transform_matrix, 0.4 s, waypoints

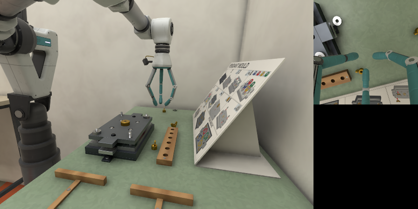R 585 10 912, 0 0 -100, 83 55 0, 34, tips 0 -24 200, 20 11 200, -20 12 199. Base. Camera 603 -639 1066, -5 97 -24, 100 6 2
matrix: -0.555 0.832 0.001 0.585 0.832 0.555 -0.001 0.010 -0.001 0.000 -1.000 0.912; gripper: 0.034; thumb: 0.000 -0.024 0.200; index: 0.020 0.011 0.200; middle: -0.020 0.012 0.199
base: 0.000 0.000 0.000

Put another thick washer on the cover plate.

matrix: -0.556 0.832 0.000 0.585 0.831 0.556 -0.005 0.007 -0.004 -0.003 -1.000 0.912; index: 0.020 0.011 0.199; middle: -0.020 0.011 0.199
base: 0.011 -0.027 0.117
